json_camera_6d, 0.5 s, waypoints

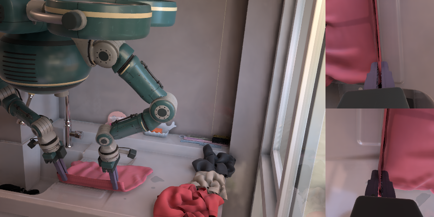R -171 278 1337, 8 83 55, 21 -55 81, 4. L -365 253 1375, 21 83 51, -22 55 -80, 5. Camera 734, 6 -95 -31
{"right": {"position": [-0.171, 0.278, 1.337], "rotation": [-0.974, -0.055, 0.221, 0.214, -0.553, 0.805], "gripper": 0.004}, "left": {"position": [-0.365, 0.253, 1.375], "rotation": [0.952, -0.054, -0.301, -0.223, 0.552, -0.803], "gripper": 0.005}}

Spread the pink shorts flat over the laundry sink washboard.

{"right": {"position": [-0.179, 0.295, 1.317], "rotation": [-0.973, -0.075, 0.220, 0.214, -0.661, 0.719], "gripper": 0.000}, "left": {"position": [-0.372, 0.268, 1.354], "rotation": [0.943, -0.048, -0.330, -0.216, 0.664, -0.716], "gripper": 0.000}}
